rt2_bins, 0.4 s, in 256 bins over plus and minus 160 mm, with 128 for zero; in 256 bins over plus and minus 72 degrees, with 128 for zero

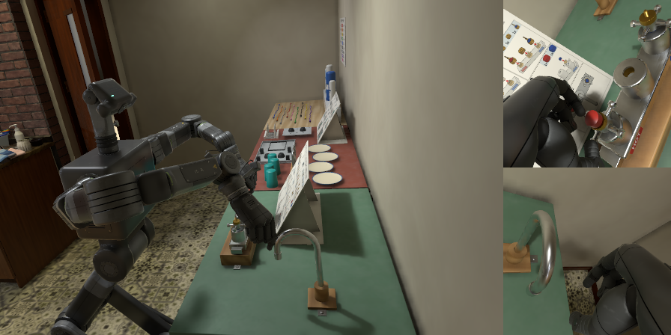R 510 -200 226, -1 0 -100, 81 -59 -1, 21, tips 15 21 124, 15 72 126, 6 44 75, -10 40 66, -21 39 60. L 375 246 153, 0 0 -100, -81 59 0, 19, tips 17 -23 107, 17 -71 108, 6 -43 74, -10 -40 66, -22 -40 59. Base. Camera 664 -969 747, -19 91 -36, 98 16 -11

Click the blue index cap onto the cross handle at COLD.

0 148 137 150 127 129 189 198 128 128 128 128 128 128 128 128 128 128 128 128 128 128 128 102 177 106 128 127 150 205 128 128 128 128 128 128 128 128 128 128 128 128 128 128 128 128 128 128
